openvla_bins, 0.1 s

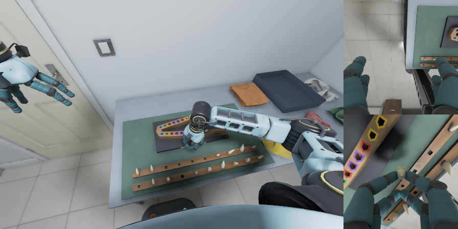R 92 142 623, -5 66 75, 72 54 -43, 6, tips 18 -10 131, 19 12 131, -19 5 130, -19 -6 130. L -381 -40 386, 0 62 79, 98 -16 13, 112, tips 19 66 131, 19 -66 131, -19 -66 131, -19 66 131. Base. Head -12 52. Camera 710, 0 -61 -79

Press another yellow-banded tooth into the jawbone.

133 116 139 128 145 150 0 128 128 128 128 128 128 128 128 128 128 128 128 128 128 128 128 128 128 255 128 128 128 128 128 128 128 128 128 128 128 128 128 128 128 128 128
